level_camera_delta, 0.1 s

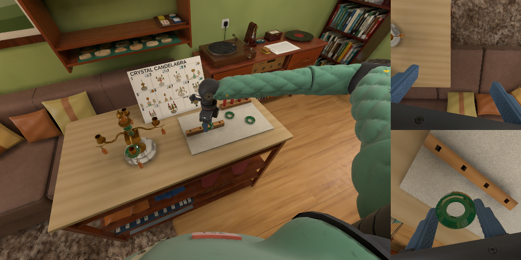R 41 591 513, 0 100 0, 36 0 93, 55. L -722 151 289, 0 100 0, -99 0 -16, 110. Base. Head -9 50. Camera 707, -3 78 63, 100 3 0

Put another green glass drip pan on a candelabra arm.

R457468494499500501490 L498499498500500500500 B500500500
